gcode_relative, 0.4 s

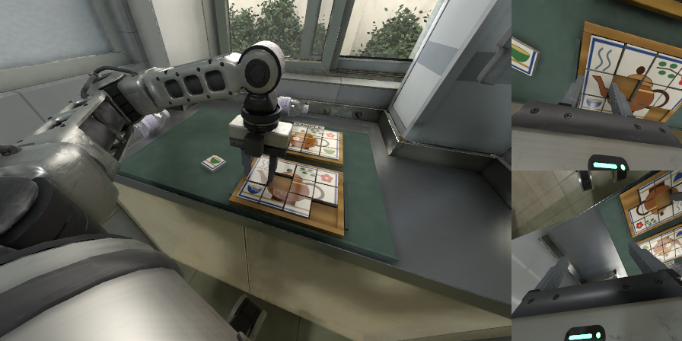R 399 -100 261, 0 0 -100, 0 100 0, 110. L 351 203 34, 0 1 -100, 24 -97 -1, 46. Base. Head 34 42. Camera 109 47 299, 61 42 -67, 56 -83 0

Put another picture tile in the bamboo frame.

T2 G91 G1 X-0.1 Y0.4 Z1.6 A0.0 B0.0 C0.0 S56.2
